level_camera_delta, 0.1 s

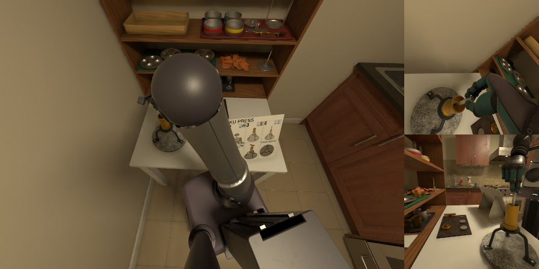R -228 536 490, 1 100 -1, -72 1 69, 3, tips 16 36 124, 25 54 126, 7 54 125, -10 43 56, -22 42 51. Base. Camera 835, 0 85 52, 100 0 0

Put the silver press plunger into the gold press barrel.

R501527500500500500497t501512497i498494498m499494497r500499500l501499501
